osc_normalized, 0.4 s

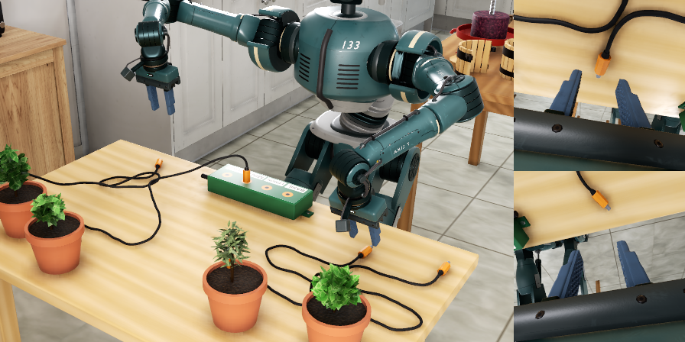R 385 -341 932, -17 -1 -98, 0 -100 1, 44. L 483 306 819, -40 4 -92, -7 -100 -1, 44. Base. Camera 1691 837 1613, -74 -50 -44, -56 83 1

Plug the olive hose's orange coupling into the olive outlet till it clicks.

[0.000, 0.000, 0.000, 0.000, 0.000, 0.000, 0.20, -0.014, -0.004, -0.065, 0.000, 0.000, 0.000, 0.20, 0.000, 0.000, 0.000]
